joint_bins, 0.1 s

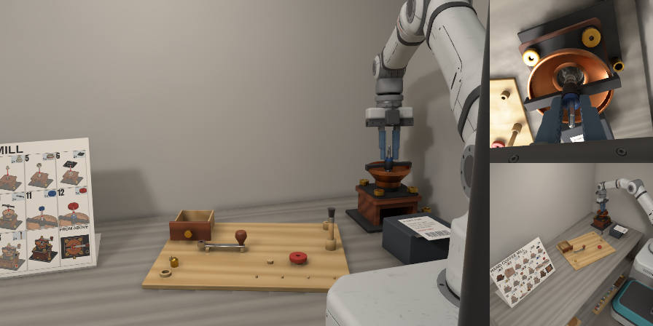R joints 18 54 62 0 75 0, 678 -195 180, -19 6 -98, -30 -95 0, 19. Torso joints 512. Base. Camera -391 449 488, 94 -23 -26, -25 -97 -3

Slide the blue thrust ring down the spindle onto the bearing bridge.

128 127 129 128 128 128 88 128 128 128 128
